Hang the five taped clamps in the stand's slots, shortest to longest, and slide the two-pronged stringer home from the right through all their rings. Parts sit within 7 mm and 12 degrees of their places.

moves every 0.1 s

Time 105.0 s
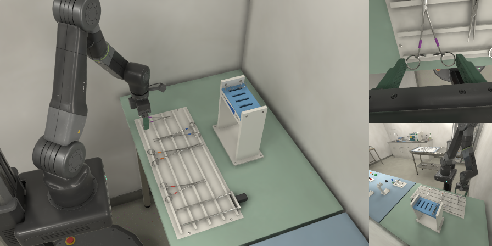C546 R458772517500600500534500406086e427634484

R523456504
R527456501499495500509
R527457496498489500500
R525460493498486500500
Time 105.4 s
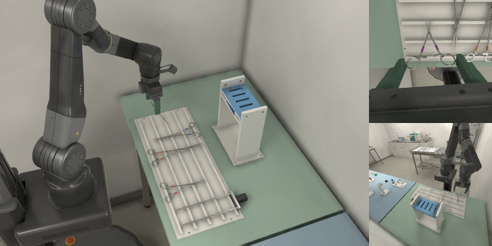C546 R468755517500600499542499409086e426628472

R523463492498484500500
R523464492497482500500
R523464492497482500500
R523464492497482500500
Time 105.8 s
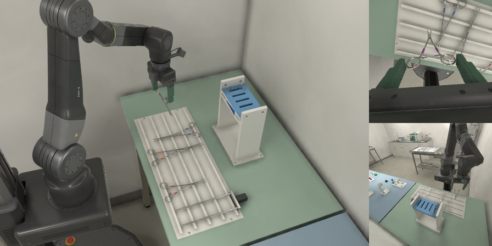C546 R480737514500600494566496425086e426625465

R522463492497482500500
R522464492497482500500
R523464492497482500500
R523464492497483500500
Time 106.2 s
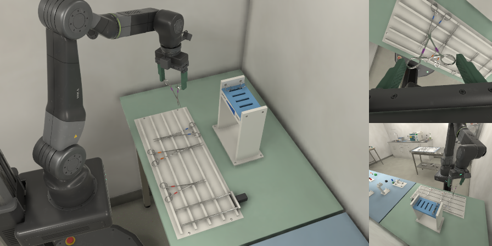C546 R490721511502600490584493447086e426624461

R523464492497483500500
R524465492497482500500
R526467493497482500500
R528469493497482500500
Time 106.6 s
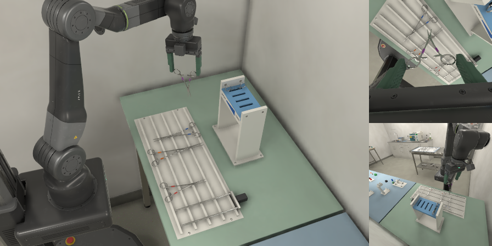C546 R502706508505599487596492472086e429625460

R530470493497482500500
R533473494498482500500
R535476495498482500500
R537479495497483499500
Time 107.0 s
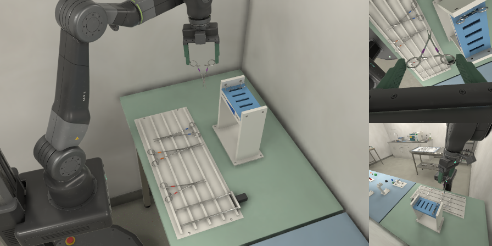C546 R517694506508599485600492499086e435627462

R539483496497483499500
R540487497497482500500
R541490497497482500500
R541494498498485500500
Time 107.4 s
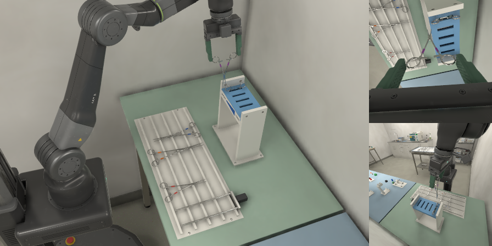C546 R535689506512598483596492526086e447633468

R539497499499489499500
R529499499499493499500
R517500499
R506500499
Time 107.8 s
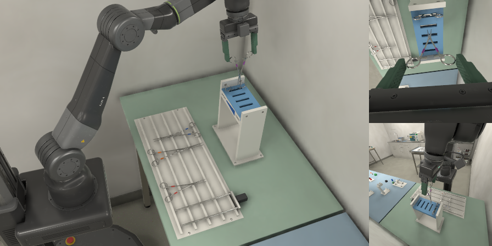C546 R546689506514598483594492534086e457641472

hold
hold
hold
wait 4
R499504498499500500500
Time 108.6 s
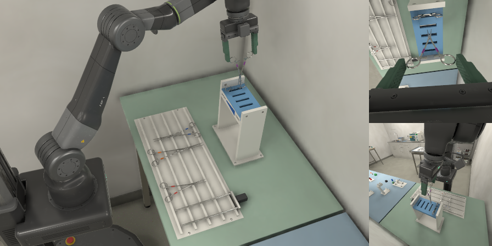C546 R546689506514598483594492534086e457641472

R499509497498500499500
R499515498497500499500
R499518500497500499500
R499521501
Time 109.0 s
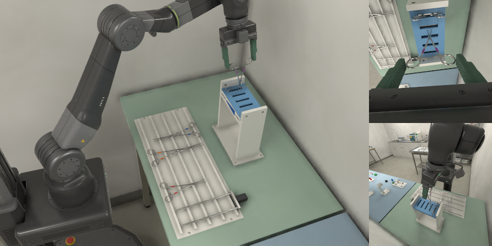C546 R546696506515597479594493534086e457641473

R501522501499500500500
R503526500499500502500
R503532501499500504500
R503538501499500504500
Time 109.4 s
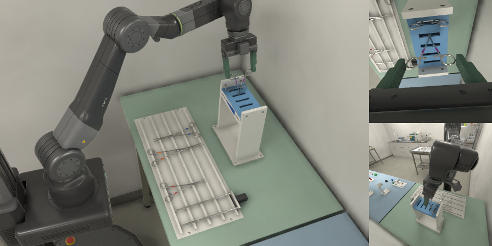C546 R548710507512597477594497534086e460644476

R502540500498500504500
R501537499
R500530499
R498519498
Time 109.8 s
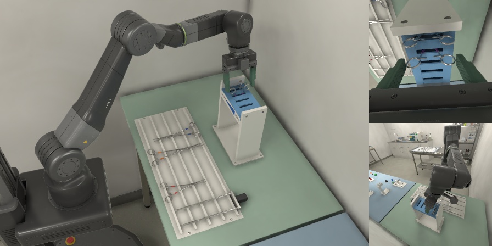C546 R549725507509597476594500534086e464649478

R498511499501500500512
R499505499
R500501499500500500500
hold
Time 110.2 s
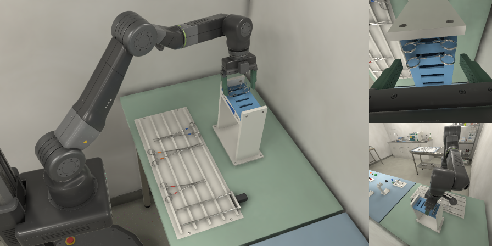C546 R549728507509597476594500534098e464649479

hold
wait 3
R499493499
R498486497
R491478490500501500500
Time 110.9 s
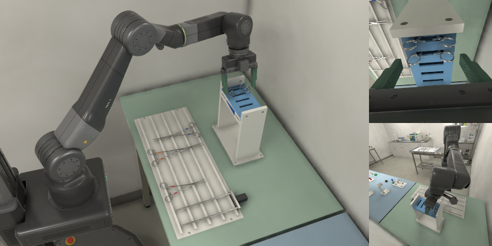C546 R548725507509597476594500534098e464649478

R482475481500503500500
R473483472502508499500
R468495466503513499500
R468501466503517499500
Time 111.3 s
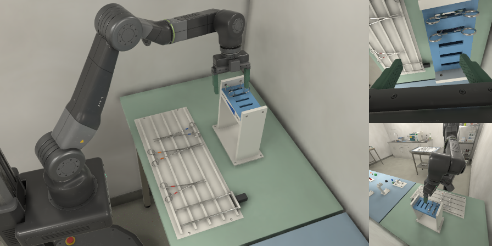C546 R538718496507597477597498523098e454638469

R470504469503518499500
R471506471502518499500
R472508471502518499500
R472510471503518499500
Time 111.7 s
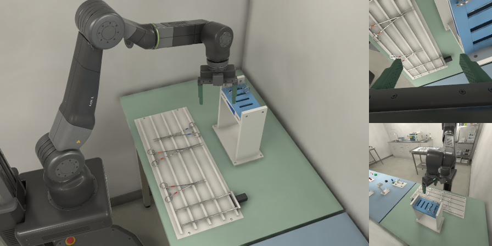C546 R526721483503598480600496495098e446630460

R472512472503518499500
R473515473503518498500
R473517474503518498500
R474518474503518499500
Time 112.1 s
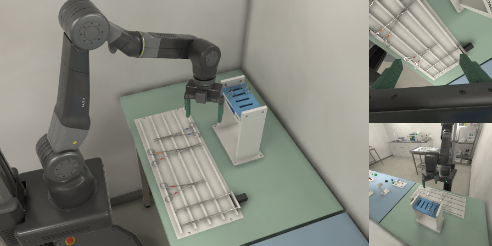C546 R516727472501599484596495471098e438625452

R475520475503518499500
R476522475503518499500
R476522475503518499500
R476522476503518499500
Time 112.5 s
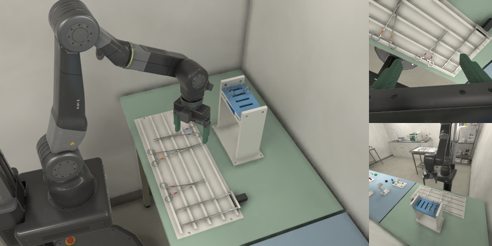C546 R504738460498599489582495443098e434623447

R476522477503518499500
R477523477502518498500
R477524477502518498500
R478526478503518499500
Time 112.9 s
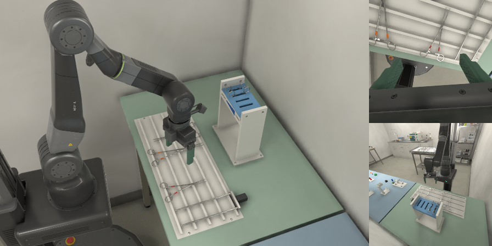C546 R494748449499600494563496422098e432622443

R480528479503518499500
R481532481503517499500
R482536482503516499500
R486538485502512499500
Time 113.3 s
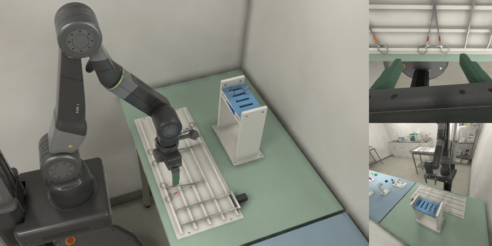C546 R486763440499600499540500408098e440624443

R490538490501507499500
R494529495
R497518498
R499508499
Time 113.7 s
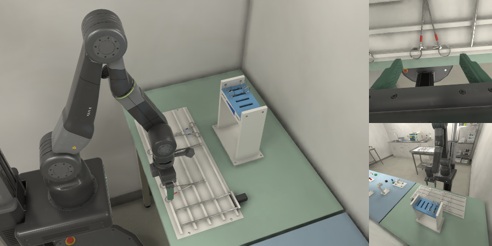C546 R483776438500600501534501406098e453630445

hold
hold
R499499500
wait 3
R499500501
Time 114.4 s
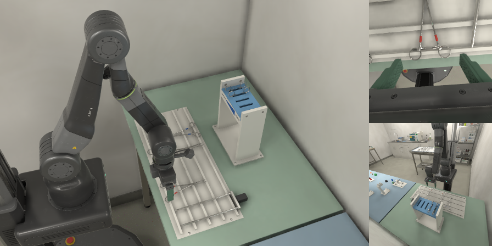C546 R483776438500600500534500406098e453630445

hold
hold
hold
R500505500
R499511500
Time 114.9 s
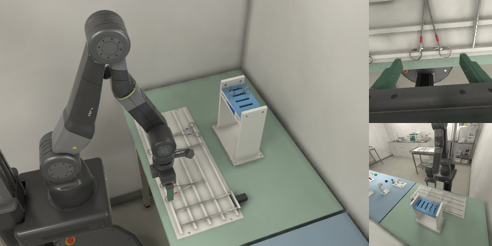C546 R483777438500600500534500406098e454631446

R500516500
R499517500
R499514500
R499508500
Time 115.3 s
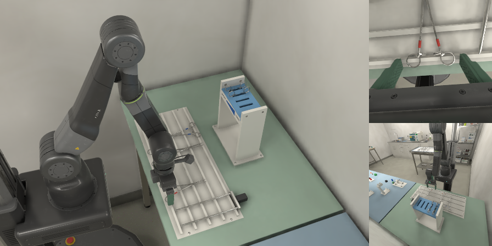C546 R483784438500600500534500406098e462636448

R500503500
hold
hold
R499500499500500500497
hold
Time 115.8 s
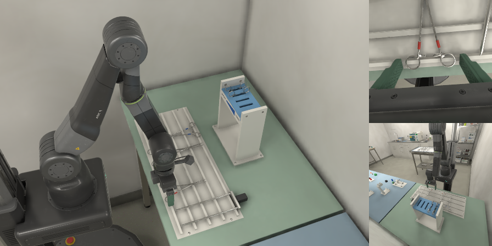C546 R483785438500600500534500406097e463637449

R499500500
hold
hold
R499500500500500500497
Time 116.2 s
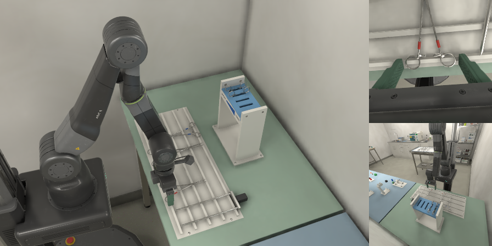C546 R483785438500600500534500406091e463637449

hold
R499500500500500500497
hold
R499500500500500500497
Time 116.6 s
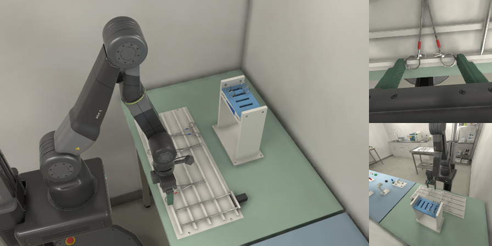C546 R483785438500600500534500406086e463637449

hold
R500500500500500500497
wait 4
R500494500500500500496
R501486500500500500509
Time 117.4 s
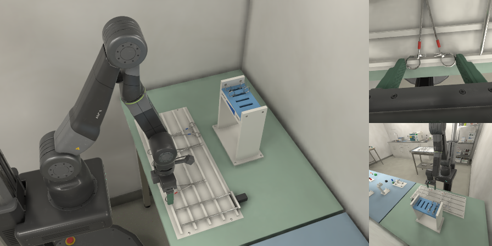C546 R483784438500600500534500406086e462636449

R504473501
R508461503
R514455505
R520454508
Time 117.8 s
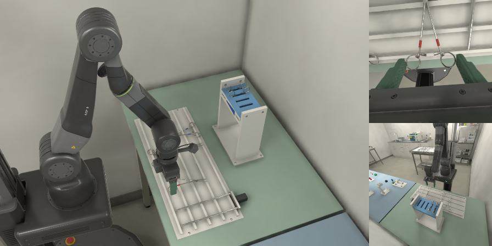C546 R487769439500600500534500406086e447627444

R523454513500497500500
R521455516499493500500
R517458518498488499500
R514460518497484499500
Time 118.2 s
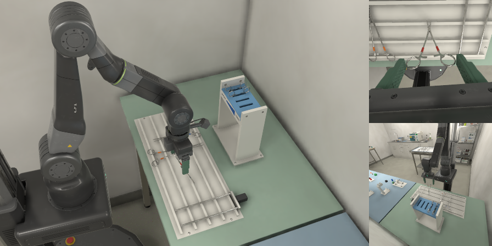C546 R496749446500600498544498410086e434622442

R512461518497482499500
R512463517497482499500
R512463517497482499500
R512463518498482500500
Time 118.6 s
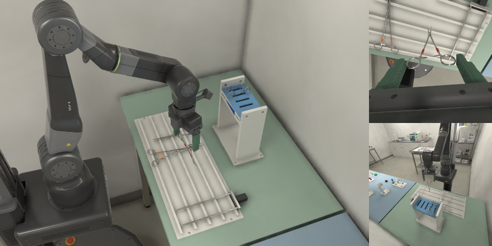C546 R502732454503600494567493426086e426621441

R512462518498482499500
R512463517497482499500
R511462517497482499500
R512462517497482499500
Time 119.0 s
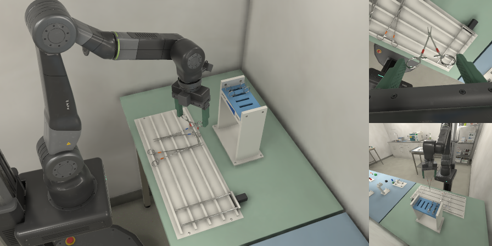C546 R507716462506599491584490447086e423620441

R513463518497482499500
R514465519497482499500
R517467520497482499500
R519468521497482499500
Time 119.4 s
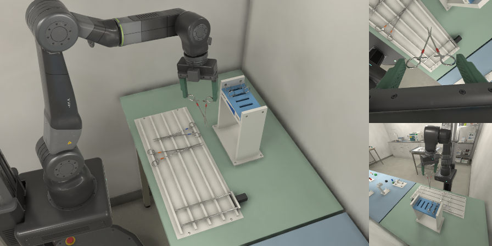C546 R513700470511599488595487473086e424620444

R521471522497482499500
R524474523497482499500
R527478524497482499500
R529481525498482499500
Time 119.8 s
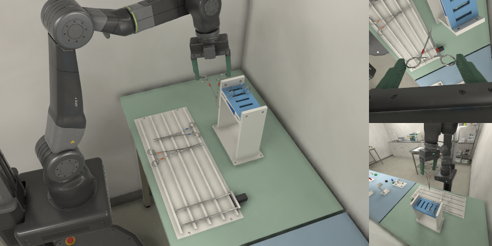C546 R524688481515598487599485501086e432623450

R530485525498482499500
R532489525497483499500
R533494524498485499500
R531497522498488499500
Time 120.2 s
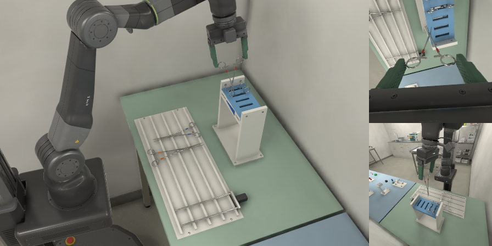C546 R538683493519597488595485527086e444629460

R523499516499493499500
R514500510500497499500
R506499503
hold
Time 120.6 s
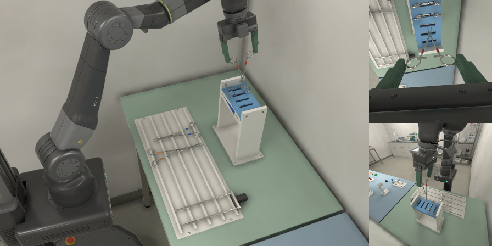C546 R546683498520597488593485534086e451634465

R499499499
hold
R499500499
R499505498499500500500
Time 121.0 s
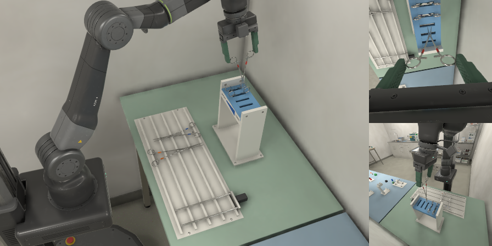C546 R546684498521597488593484534086e451634465

R499511497498501499500
R499517499497501499500
R499521501497500499500
R502524502497500500500
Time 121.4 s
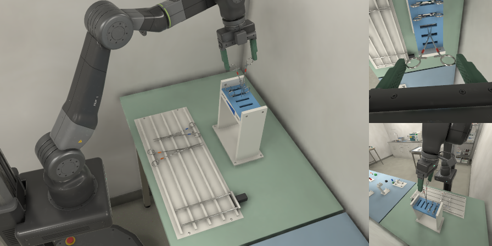C546 R546691498522596484593485534086e451635466

R504525502498500502500
R508531502499500505500
R510537502498500507500
R509543502497500508500
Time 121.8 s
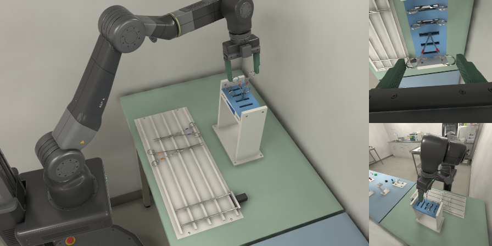C546 R550707500513597480594494534086e458640470

R506545502497500507500
R502542500499500504500
R500536499
R498524499500500500500
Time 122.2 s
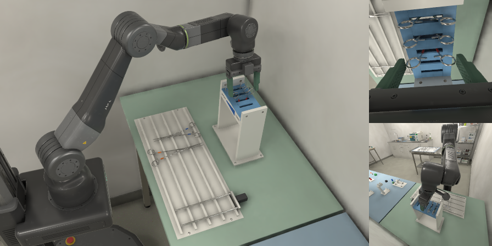C546 R551725500508597478594500534086e465647474

R499514499500500500512
R499505499
hold
R499499499
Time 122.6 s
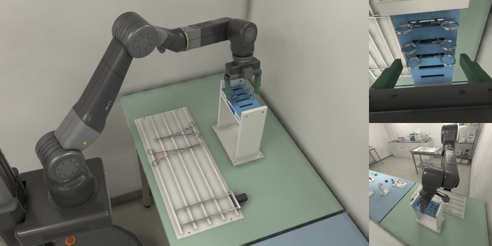C546 R551728500508597478594500534098e465648475

hold
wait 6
R499492498
R497484499
R486478503500503500500
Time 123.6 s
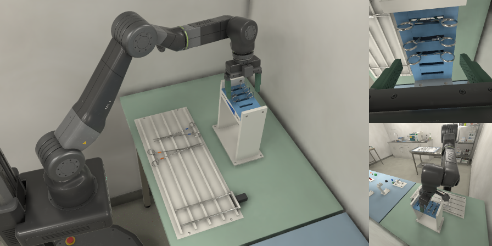C546 R551724500508597478594500534098e465647474

R473477507501506500500
R466484509502511499500
R463494509502516499500
R464500509503519499500
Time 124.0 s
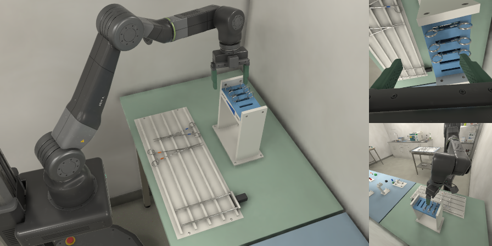C546 R539718503506598479598498522098e455640473

R466500509503519499500
R466500509503519499500
R466501510503519499500
R466504509503519499500
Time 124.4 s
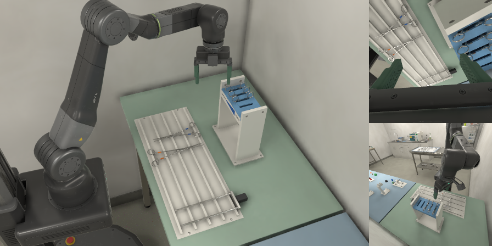C546 R522719508502598483599496489098e447635471

R467507509503519499500
R470513508503519499500
R474519507503518499500
R480525505503518499500
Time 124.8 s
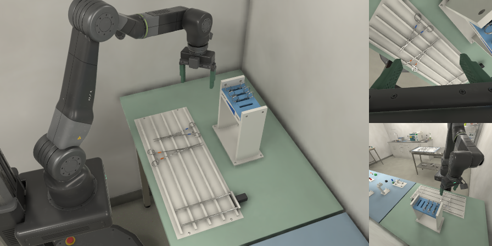C546 R510725512500599487592495461098e440632470

R486529503503519499500
R494532501503519499500
R499533500503519499500
R502533499503519498500
